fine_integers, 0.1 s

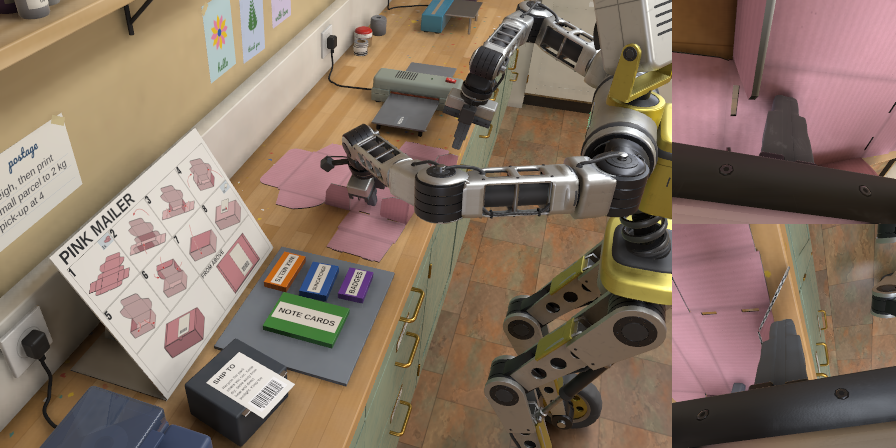R 382 -93 105, 19 2 -98, -98 -3 -19, 0. L 530 86 16, -2 -38 -93, -3 -93 38, 0. Base. Camera 132 1244 862, 31 -74 -60, -92 -39 0
38194,-9282,10461,-21516,20760,-1845,0,52990,8609,1590,27530,-395,-155,0,0,0,0

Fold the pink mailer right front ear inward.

37645,-9437,10457,-20911,21545,-2071,0,53078,8633,780,27584,-402,-188,37,0,0,0
